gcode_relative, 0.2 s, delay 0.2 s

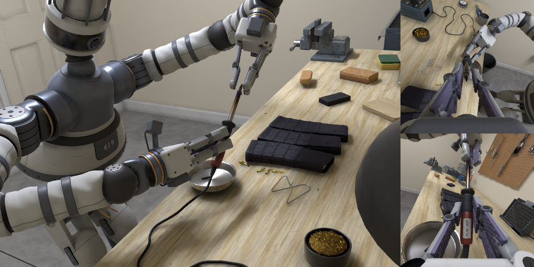R 473 -69 115, 37 93 -1, 84 -33 43, 20. L 478 43 204, 2 -76 -65, -96 -20 21, 18. Camera 853 -731 499, -48 76 -43, 86 50 -9

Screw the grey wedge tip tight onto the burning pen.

T1 G91 G1 X0.0 Y0.0 Z0.0 A0.0 B0.0 C0.0 S0.0
T2 G91 G1 X0.0 Y-0.5 Z-0.1 A0.0 B0.3 C0.1 S0.0
